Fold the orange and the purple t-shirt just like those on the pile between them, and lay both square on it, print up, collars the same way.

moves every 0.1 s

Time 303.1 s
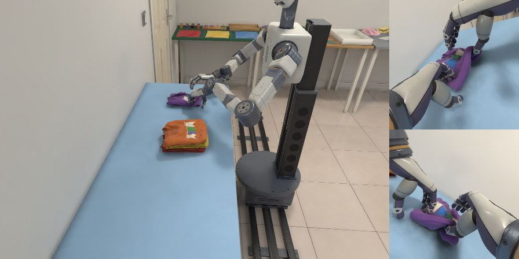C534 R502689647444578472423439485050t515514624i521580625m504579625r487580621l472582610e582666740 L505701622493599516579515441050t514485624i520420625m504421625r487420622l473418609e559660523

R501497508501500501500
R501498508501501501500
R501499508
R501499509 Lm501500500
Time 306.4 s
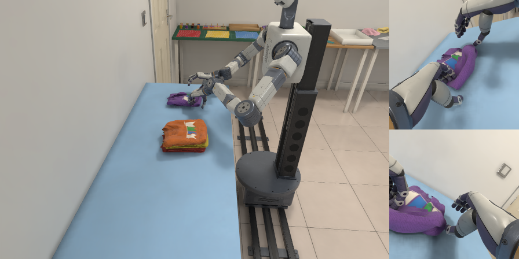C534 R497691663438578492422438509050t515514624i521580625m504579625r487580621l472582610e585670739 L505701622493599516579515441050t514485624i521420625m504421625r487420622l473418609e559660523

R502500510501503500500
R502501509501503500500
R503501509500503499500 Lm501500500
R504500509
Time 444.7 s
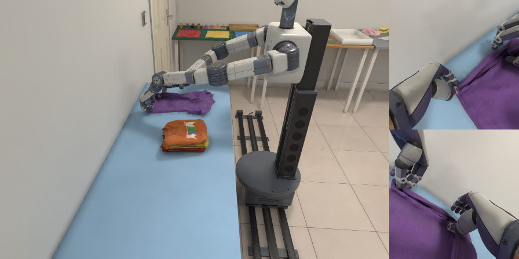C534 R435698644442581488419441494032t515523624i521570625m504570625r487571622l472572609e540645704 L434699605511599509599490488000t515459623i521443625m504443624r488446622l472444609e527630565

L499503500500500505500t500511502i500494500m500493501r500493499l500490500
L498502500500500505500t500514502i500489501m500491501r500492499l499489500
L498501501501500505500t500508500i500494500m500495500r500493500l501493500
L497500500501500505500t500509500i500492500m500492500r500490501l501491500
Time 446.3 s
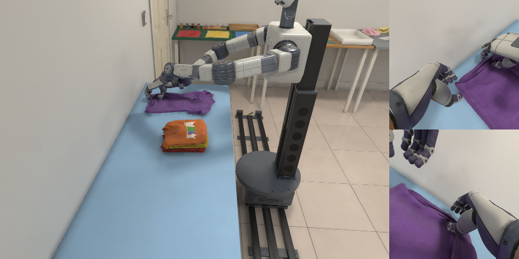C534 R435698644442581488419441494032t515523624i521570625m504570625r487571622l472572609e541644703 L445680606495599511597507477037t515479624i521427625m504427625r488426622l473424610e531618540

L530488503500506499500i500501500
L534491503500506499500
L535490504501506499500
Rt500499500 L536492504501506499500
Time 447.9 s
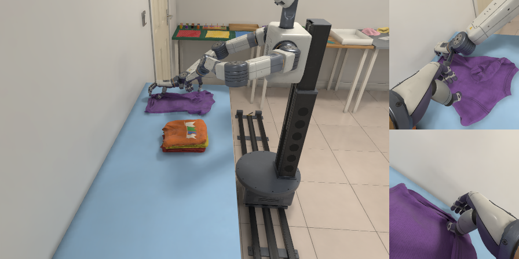C534 R435698644442581488419441494032t515523624i521570625m504570625r487571622l472572609e540645703 L502674618510599510584497445032t515476624i521429625m504429625r488428622l473425610e542612521

L523502511498504496500
L518502509498503497500
L512501507499503498500
L507501503
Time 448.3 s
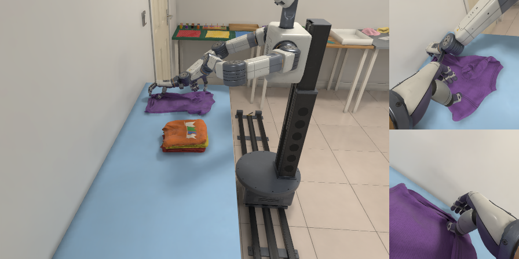C534 R435698644442581488419441494032t515523624i521570625m504570625r487571622l472572609e540645703 L508675621513599507581493442034t515478624i521429625m504429625r488428622l473425610e540612523

L502500501
hold
hold
hold
R499500500500502498500 L502502506500499500500t500498500i500501500r500501500l500502500e497498505
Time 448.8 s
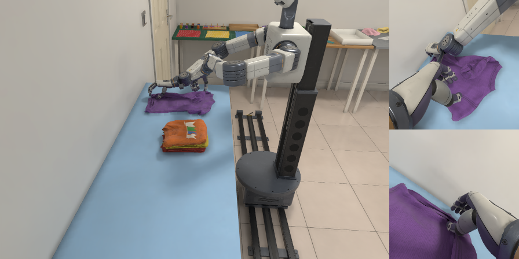C534 R435698644442581488419441494032t515523624i521570625m504570625r487571622l472572609e540645703 L509675622514599507581493442034t515478624i521429625m504429625r488428622l473425610e540612523

R499500500500504496500t500501500r500496500l500496500 L504504513500497501500t500493499i500503500m500501500r500503500l500504500
R499500501500506494500r500499500l500500499 L507506522500495502500t500499500i500501500m500500501
R499501502499507492500r500498500l500498500 L509509526500494502500t500495500i500503500m500502500r500504500l500504500
R498501502499508491500r500502500l500502500 L510511528501493502500t500502501i500499500m501500500
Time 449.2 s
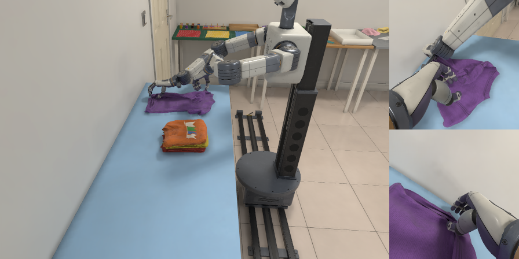C534 R435698644448585492415448501031t515524624i521570625m504570625r487569622l472571609e539642701 L511677629511599508585494447029t515474624i521431625m504429625r488432622l472429610e536614530

R498500501499509490500t500501500r500497500l500497500 L510512526501493502500t500497500i500503500m500501500r500504500l500504500
R499501500498509490500t500505499i500497499m500499500r500496500l500496500e494490486 L510512524501492502500i500504500m500505500e488511527
R499501501498509491500t500499500i500499500m500501500r500499500l500499500 L509512522500492502500t500496500r500503500l500504500
R499500501498509491500t500503500i500498500m500499500r500498500l500498500 L509514520500492502500t500497500i500504500m500505500
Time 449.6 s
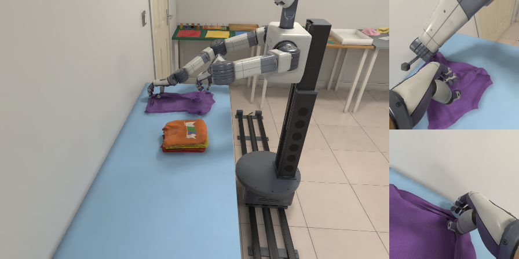C534 R435699645460592496409461515029t515526624i521568625m504570625r487566622l472568609e537639696 L516683641507599510591498458021t515471624i521435625m504434625r488436622l472434610e530619541

R499501502498509491500t500498500i500502500m500501500r500502500l500502500 L510515518501492502500t500499500i500501500m500501500r500503500l500503500
R499501502497510491500t500504500i500499500m500499500r500498500l500498500 L511518516501491502500t500495498i500503499m500501499
R499502502496510490500t500499500i500501500m500501500r500501500l500501500 L511519515501490503500t500497500i500505500m500505500r500503500l500503500
R499501502496510490500t500504500i500498500m500499500r500498500l500498500 L510519514501491503500i500504500
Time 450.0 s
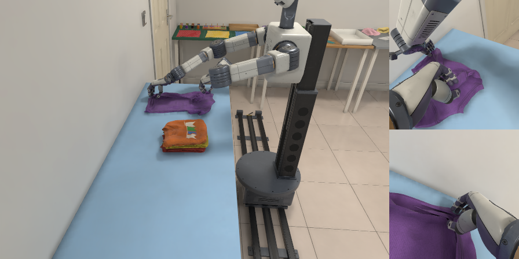C534 R435700646473596496408475529027t515527624i521568625m504570625r487566622l472568609e536638690 L520690647502599512595501470013t515467624i521439625m504438625r488439622l472438610e528627551

R499501502495511490500t500499500i500499500m500498500r500502500l500502500 L509519511501492502500t500499501e499517522
R499502502495511491500t500503500m500499500r500499500l500499500 L506518507500495501500m500501500r500501500
R499502501495509491500t501507499i500497500m500498500r500498500l500498500 L503515503500498501500t500494498i500504499m500501499
R499502501496507492500t501508498i500496499 L501514501t500498500i500501500m500501500
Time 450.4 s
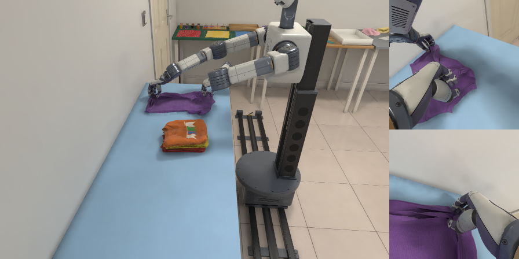C534 R435701646485599491410491543020t516532624i521566625m504568625r487564622l472567609e535637681 L522697650500599512597503476007t515464623i521442625m504441625r488440622l472439610e528633558

R500501501497505493500t500505499r500498500l501498500 L500512500t500495498i500502499m500502499
R500501501497503495500t499500500i500499500m500499500r500498500l501498500 L500510500t501492498i500503499m500503499
R499501501497502495500t499498501i500501501 L500508500t499503501i500498501m500500501
R499501501498501496500t500497501 L500506500
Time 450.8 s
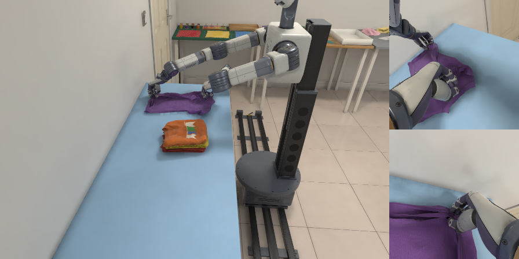C534 R435701647492599488412499547017t515534623i521564625m504567625r488563622l473564609e536636674 L522701650500599513597503476001t516459622i521444624m504443625r488440622l472439610e529636558

R500501500499501497500r500499500l500499500 L500505500t499506502m500498501
Rr500498500l500498500 L500503500
R500501500
Rt500499500
Lt500501500
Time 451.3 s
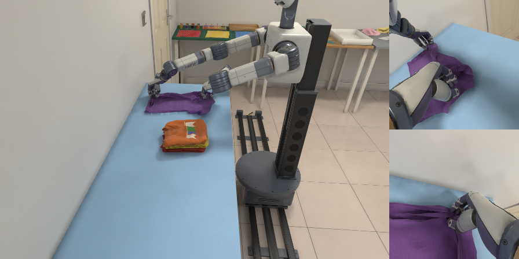C534 R436701647494599487412501548019t515532624i521565625m504566625r488561622l473562609e536635671 L522702650499599513597504476008t515465624i521441625m504442625r488440622l472439610e529636558

Lm500498501
Rt500499500
Lt500502501
L501503500m500497501
L503503500
L505503500
L506503500
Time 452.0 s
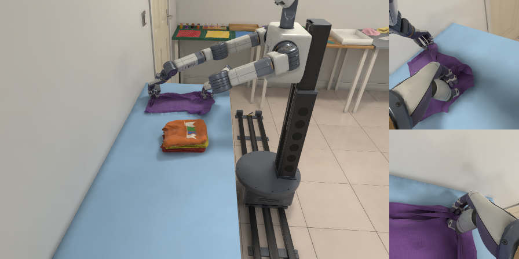C534 R436701647494599487412501548020t515531624i521565625m504566625r488560622l473562609e536635671 L522702650499599513597504476008t515464624i521441626m504440625r488440622l472439610e529637558

L507503500e500501503
L508503500t501503501e500501503
L509503500t501504501e500501503
L509503500
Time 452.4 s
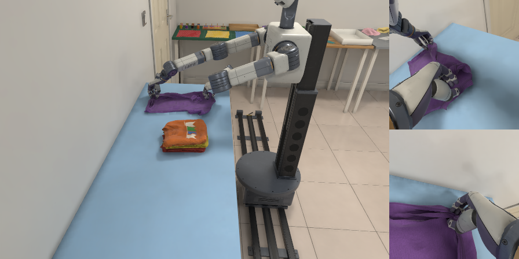C534 R436701647494599487412501548020t515531624i521565625m504566625r488560622l473562609e536635671 L525702650499599513597504476008t515464624i521441626m504440625r488440622l472439610e529637559

L509503500m499499502
L508503500
L508503500t500505500m499500501
L509503500m500500501
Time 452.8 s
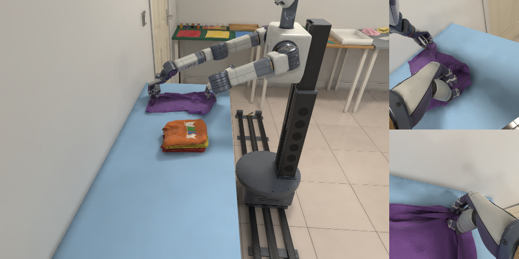C534 R436701647494599487412501548020t515530624i521565625m504566625r488560622l473562609e536635671 L528702650499599513597504476011t516467625i521441626m503440626r488440622l472439610e529637560

L509503500
L509503500t500501500
L508504501t500499500i500501500m500502500r500504500l500503500
L506504501t500494499i500503499m501503499r500506500l500506500
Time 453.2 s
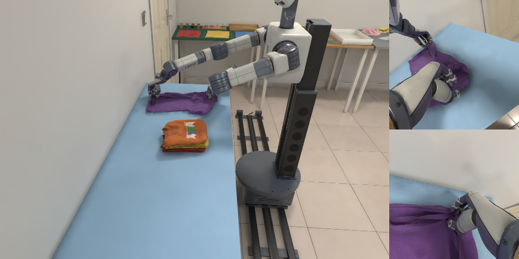C534 R436701647494599487412501548021t515530624i521565625m504566625r488560622l473562609e536635671 L531702650499599513597504476013t515468624i521441626m503440626r488441622l472439610e529639560

L505504500t500490497i500505498m501504498
Lt500492498r500503500
Lt500496499i500502500
hold
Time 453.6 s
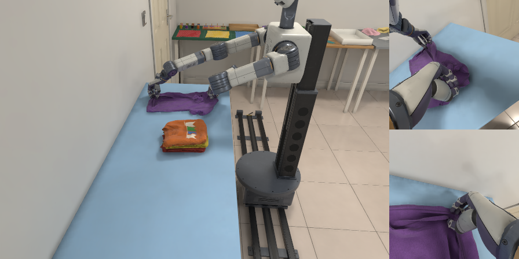C534 R435701647494599487412501548020t515530624i521565625m504566625r488560622l473562609e536635671 L532702651499599513597504476001t515460622i521445624m504443624r488447622l472445610e530639561

hold
Lt500501501m500501501r500501500l500501500
Lt500502501i500499500
Lr500501500l500502500
Lr500501500
Lt500502501
hold
Ri500501500 L501502500t500502501
R500498500t500499500r500503500l500503500 L501501500i500500501r500501500
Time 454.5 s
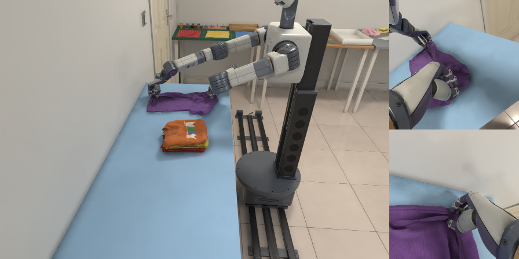C534 R436701647494599487412501548021t515530624i521565625m504566625r488560622l473562609e536635671 L532702651499599513597504476003t515462624i521445625m504444625r488448622l472447610e529639561

R500495500t500496500i500503500m500502500r500507500l500507500 L501500500
R500491501500499501500t500495500i500503500m500503500r500508500l500508500 L501497500t500502500i500499500m500499500r500498500l500498500
R501488501501498502500t500495500i500503500r500506500l500506500 L501495500t500503500i500497500m500497500r500493500l500495500
R502487502501497502500 L500493500t500504500i500495500m500496500r500490500l500492500
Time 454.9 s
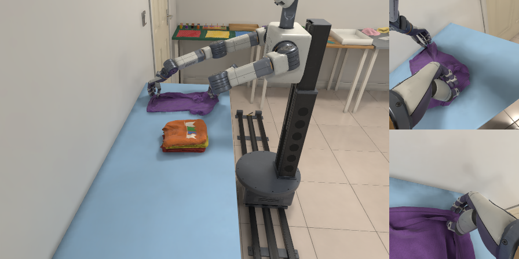C534 R436698647493599488411499546029t515525624i521569625m504569625r488569622l473571609e535634677 L532701650500599512597503476008t515465624i521443625m504442625r488444622l472443610e529639561

R503487501501496502500 L500493500i500495500m500496500
R504486503501494502500r500501500 L500493500i500497500l500494500e498494501
R507485504501492501500e498492532 L500493500t500502500i500498500m500498500r500497500l500496500e498493502
R511484506501489501500 L500493500
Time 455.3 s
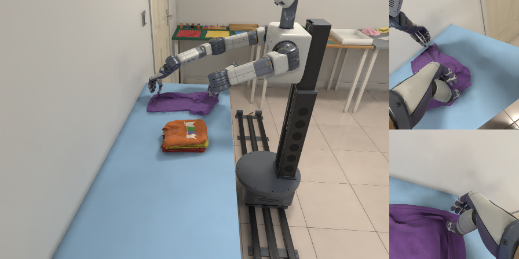C534 R438692648492599489407496538030t515524624i521569625m504569625r487570622l473571609e534633688 L532698650500599513597503476014t515468624i521438625m504438625r488438622l472436610e529636561

R515484506502486501500 L500492499t500503500i500498500m500498500r500498500l500497500
R518484507502483501500 L500491497t500502500
R519485507501482501500 L499490495t500503500i500497500m500497500r500498500l500498500
R519486508501482501500 L499490492500501499500i500498500
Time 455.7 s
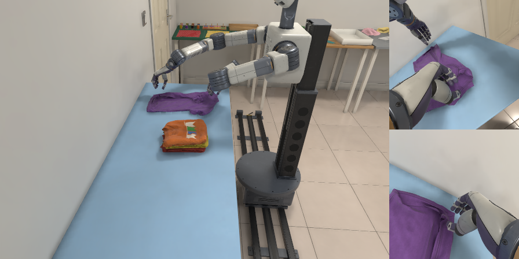C534 R445685651492599489401494515030t515524624i521569625m504569625r487570622l473571609e536630705 L532694649500599513597503476020t515471624i521436625m504436625r488436622l472433610e528634559

R520487508501482501500 L499489490t500502500i500497500m500497500r500497500l500498500
R520489507501483500500 L499489489499502499500
R520491507501484500500l500501500 L498489487499502499500t500502500i500498500m500498500r500497500l500497500
R519492508501484500500e510492526 L498489487500502499500e501487483
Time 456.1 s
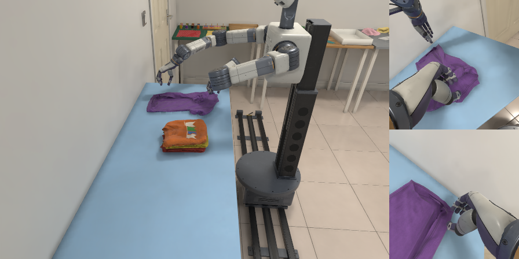C534 R454681654494599490401493491030t515524624i521569625m504569625r487570622l473572609e540628718 L531689644502599512596502473024t515473624i521433625m504433625r488432622l472431610e529631554

R520493509501484499500i500501500m500501500r500501500 L498491486500502499500t500503500i500498500m500498500r500498500l500497500
R521493509501484499500 L499491486500502499500
R523494508501483499500t500499500i500501500l500501500 L499492485499502499500t500503500i500498500m500498500r500498500
R523494508501483499500 L499494486500502499500
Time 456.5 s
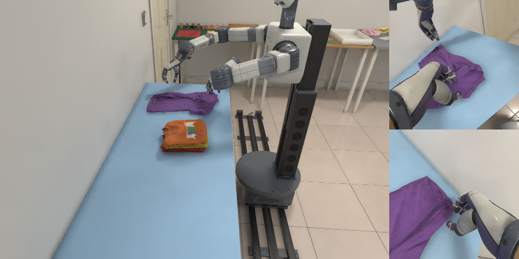C534 R462678657496599490405494471031t515524624i521570625m504570625r487571622l473572609e545626728 L531686639503599512596500471029t515475624i521431625m504431625r488431622l472429610e530627546

R523495508501483499500i500501500m500501500r500501500l500501500 L498496486500502499500i500498500m500498500r500498500l501498500
R522496506501484499500 L499496486
R522497505501484499500t500499501l500501500 L499496487500501500500t500502500i500498500m500498500r500499500
R523498503501484499500 L499497486500502500500r500499500
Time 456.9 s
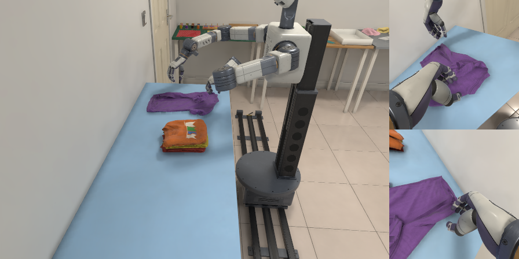C534 R472676660500600492416495446033t515523624i521571625m504571625r487572622l473573609e550625736 L530684633504599512595500468033t514477624i521429625m504429625r488429622l473427610e532625539

R522499502501484499500 L499497485r500498500l500498500e507492483
R521499500501485499500 L498498485500501500500i500499500r500499500
R520500499500485499500e506497508 L498498485500501500500t501502500i500499500m500499500r500499500
R520500498500485499500e505498506 L499498484500502500500i500499500
